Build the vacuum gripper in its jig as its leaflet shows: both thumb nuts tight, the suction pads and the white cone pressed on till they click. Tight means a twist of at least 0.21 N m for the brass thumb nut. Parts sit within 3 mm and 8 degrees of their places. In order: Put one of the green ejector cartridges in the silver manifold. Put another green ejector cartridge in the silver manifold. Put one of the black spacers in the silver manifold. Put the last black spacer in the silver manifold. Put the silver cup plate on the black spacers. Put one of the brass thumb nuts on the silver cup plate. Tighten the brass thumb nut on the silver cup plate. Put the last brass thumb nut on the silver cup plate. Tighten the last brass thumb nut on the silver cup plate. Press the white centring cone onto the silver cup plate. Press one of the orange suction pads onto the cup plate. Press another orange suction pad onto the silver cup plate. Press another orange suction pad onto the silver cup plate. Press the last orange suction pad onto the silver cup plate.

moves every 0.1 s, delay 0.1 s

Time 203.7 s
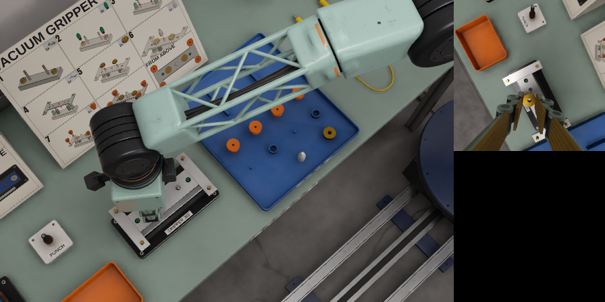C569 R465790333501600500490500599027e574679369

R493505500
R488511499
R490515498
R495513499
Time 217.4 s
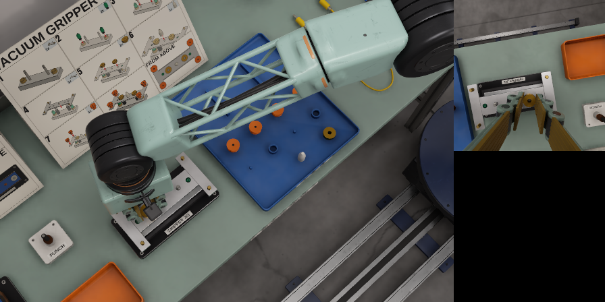C569 R461798333500600500405500468026e571686369

R500499499500539499500
R500499499499539500500
R500499499499539500500
R500499499500539500500
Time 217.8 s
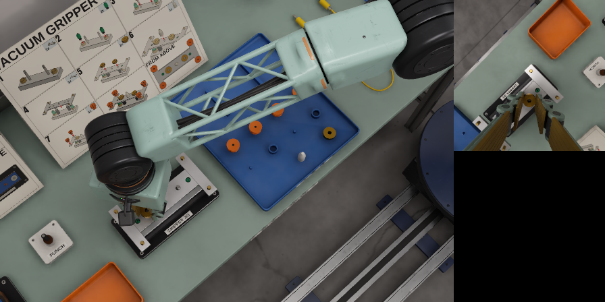C569 R461798333500600500404500527026e571686369

R500499499500539500500
R500499499500539500500
R500499499499534500500
R500499499499519500500
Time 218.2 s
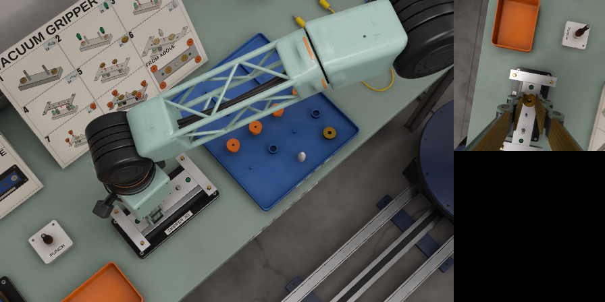C569 R461798333500600500437500578026e571687369

hold
R500499499500500500500
hold
R500499499500499500510
